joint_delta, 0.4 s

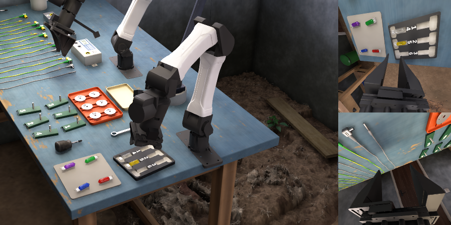R joints -12 -27 131 43 75 -2, 313 -309 117, 57 14 -81, 2 98 19, 75. L joints -24 -16 126 59 76 53, 289 320 102, 28 -15 -95, -92 23 -30, 29. Camera 843 1559 1087, -39 -74 -54, -89 45 3

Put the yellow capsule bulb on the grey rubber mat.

L562522500463543398493
